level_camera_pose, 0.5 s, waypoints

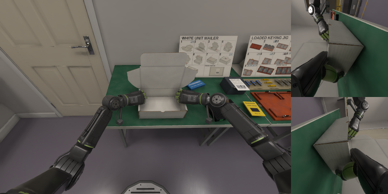R 212 534 479, -9 70 71, -99 -14 1, 5, tips 13 34 124, 20 53 125, 4 56 125, -13 58 121, -27 61 109. L -36 537 477, 7 68 73, -99 13 -2, 6, tips 17 -37 124, 21 -58 124, 4 -59 125, -13 -61 121, -27 -63 109. Base. Head 0 47. Camera 585, 0 73 68, 100 0 0
R553634370491570571401486501005t500500500i500500500m500500500r500500500l500500500 L491634369507568573401513498006t500500500i500500500m500500500r500500500l500500500 B500500500 E500500

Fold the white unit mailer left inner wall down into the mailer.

R556638372491570571401486501000t503516495i500493497m500496498r500499500 L495639373508568573401514498000t500487496i500501499m500503499r500501500l500501500
